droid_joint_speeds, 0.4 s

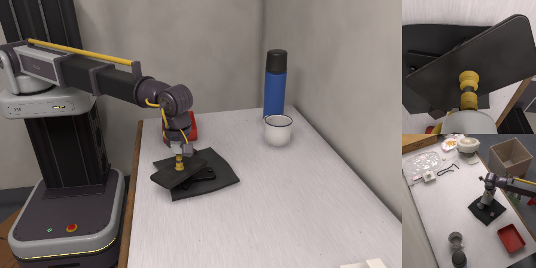R joints -44 91 155 155 -1 -90 19, 617 578 808, 1 -3 -100, 43 -90 4, 0. Torso joints 502. Camera 1309 582 1289, -87 7 -49, 11 99 -5

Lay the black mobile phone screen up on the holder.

[-0.10, -0.06, 0.021, 0.021, -0.01, 0.04, 0.53, 1.00, 0.000]
